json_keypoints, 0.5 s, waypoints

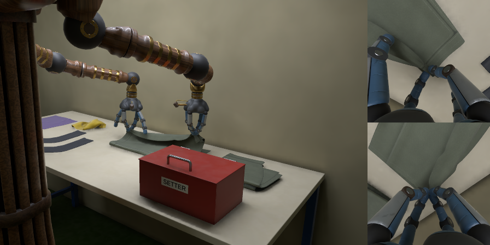R 823 -305 111, -4 1 -100, 99 -16 -4, 5, tips 0 -12 179, 12 3 179, 2 12 179, -10 -3 179. L 791 91 77, -9 1 -100, -98 15 9, 1, tips 0 11 180, 115 0 177, 1 -9 177, -115 0 177. Base. Camera -753 -1005 626, 87 42 -26, 44 -90 3
{"right": {"points": [827.7, -305.4, 230.8, 810.9, -302.7, 111.3, 835.3, -306.6, 110.4], "thumb": [0.0, -12.2, 179.2], "index": [12.1, 2.6, 179.2], "middle": [2.3, 12.1, 179.1], "ring": [-10.0, -3.1, 179.2]}, "left": {"points": [801.8, 89.7, 196.0, 780.1, 92.5, 77.5, 801.1, 89.3, 75.5], "thumb": [0.0, 11.5, 179.6], "index": [115.2, 0.0, 176.8], "middle": [0.7, -9.4, 177.2], "ring": [-115.2, 0.0, 176.8]}, "base": [0.0, 0.0, 0.000]}

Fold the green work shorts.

{"right": {"points": [840.8, -309.3, 181.6, 824.9, -307.4, 62.2, 844.7, -310.5, 61.2], "thumb": [0.0, 8.7, 165.5], "index": [-20.1, -0.2, 156.9], "middle": [0.2, -19.5, 157.4], "ring": [22.0, -0.1, 156.3]}, "left": {"points": [815.3, 89.7, 166.3, 784.6, 94.7, 50.0, 804.0, 91.8, 46.4], "thumb": [0.0, -10.8, 164.6], "index": [115.3, 0.0, 176.7], "middle": [0.3, 18.8, 157.2], "ring": [-115.3, 0.0, 176.7]}, "base": [-0.2, 0.0, 0.000]}
